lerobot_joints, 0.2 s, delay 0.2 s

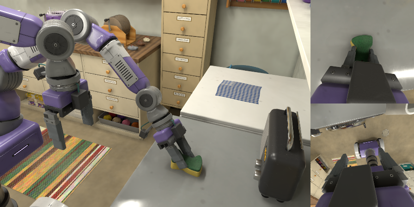R joints -41 38 -6 87 -14 68 42, 424 67 199, 0 0 -100, 0 -100 0, 94. L joints 17 49 4 85 -8 7 -25, 657 261 25, 62 -14 -77, -18 -98 4, 39. Torso joints 205. Camera 793 -295 553, -34 80 -50, 92 40 0
{"right_j1.pos": -40.5, "right_j2.pos": 37.6, "right_j3.pos": -6.2, "right_j4.pos": 87.1, "right_j5.pos": -13.5, "right_j6.pos": 67.9, "right_j7.pos": 41.6, "right_grip.pos": 100, "left_j1.pos": 17.1, "left_j2.pos": 48.7, "left_j3.pos": 4.4, "left_j4.pos": 85.0, "left_j5.pos": -8.1, "left_j6.pos": 7.3, "left_j7.pos": -24.6, "left_grip.pos": 42, "t1.pos": 204.8}

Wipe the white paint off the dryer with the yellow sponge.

{"right_j1.pos": -40.5, "right_j2.pos": 37.6, "right_j3.pos": -6.2, "right_j4.pos": 87.0, "right_j5.pos": -13.5, "right_j6.pos": 67.9, "right_j7.pos": 41.6, "right_grip.pos": 100, "left_j1.pos": 13.0, "left_j2.pos": 49.0, "left_j3.pos": 1.6, "left_j4.pos": 86.6, "left_j5.pos": -7.2, "left_j6.pos": 5.8, "left_j7.pos": -22.3, "left_grip.pos": 40, "t1.pos": 204.7}
